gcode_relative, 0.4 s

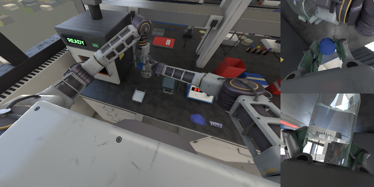R 754 179 107, 65 58 -50, -66 75 0, 105. L 596 179 232, 1 0 -100, -24 -97 0, 45. Camera 96 23 657, 53 17 -83, 31 -95 0

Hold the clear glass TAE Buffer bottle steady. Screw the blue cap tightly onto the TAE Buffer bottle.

T1 G91 G1 X0.0 Y0.0 Z0.0 A0.0 B0.0 C0.0 S93.9
T2 G91 G1 X33.9 Y-7.8 Z17.9 A-0.3 B0.7 C37.7 S34.9
